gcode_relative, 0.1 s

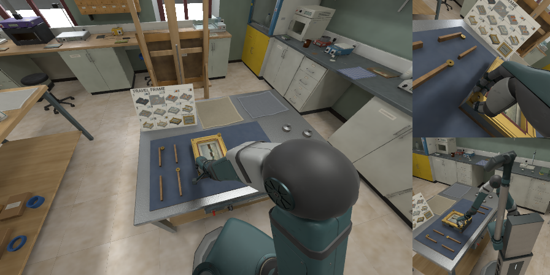R 244 434 93, -10 6 -99, 56 83 0, 15, tips 8 29 123, 24 58 125, 7 62 125. Base. Head 36 51. Camera 2 218 776, 51 37 -78, 59 -81 0

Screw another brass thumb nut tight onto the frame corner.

G91 G1 X0.0 Y0.0 Z0.0 A0.1 B0.3 C-0.5 S0.5
M100 (middle) -0.1 -1.2 -0.5
